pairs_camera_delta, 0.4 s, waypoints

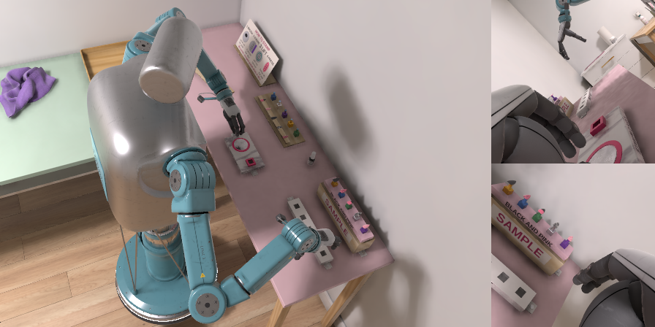R 207 259 1339, -9 59 80, 91 -28 30, 96, tips 15 -12 123, 21 106 124, 4 106 125. L -37 -125 1775, 21 87 44, -50 -29 82, 17, tips 15 -31 124, 21 -63 125, 4 -62 125. Base. Camera 2213, 9 -59 -80

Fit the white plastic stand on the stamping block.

R: position x=+0 y=+0 z=+0 thumb thumb_x=+0 thumb_y=+0 thumb_z=+0 index index_x=+2 index_y=+0 index_z=+0 middle middle_x=+2 middle_y=+0 middle_z=+0 | L: position x=-1 y=-2 z=-2 rotation rx=-0.1 ry=-0.1 rz=+0.1 grip=-1 thumb thumb_x=+0 thumb_y=+0 thumb_z=+0 index index_x=+0 index_y=+0 index_z=+0 middle middle_x=+0 middle_y=+0 middle_z=+0 | base forward=+0 left=+0 turn_left=+0.0
